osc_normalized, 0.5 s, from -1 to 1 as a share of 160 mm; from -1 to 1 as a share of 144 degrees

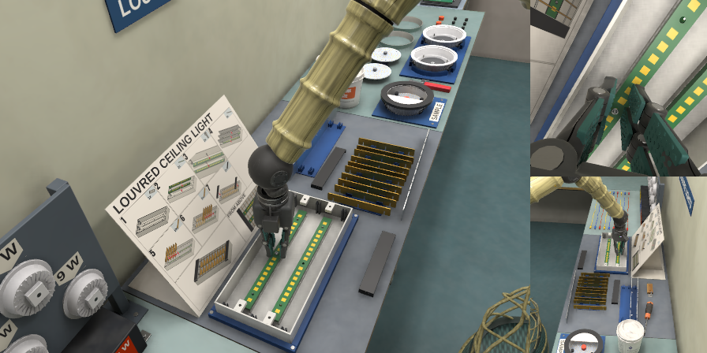R 768 146 38, 0 0 -100, -99 -17 0, 17. Camera 515 742 812, 31 -69 -66, -94 -34 -8

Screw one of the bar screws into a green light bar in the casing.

[0.059, 0.056, 0.002, -0.001, 0.000, 0.412, 0.69]
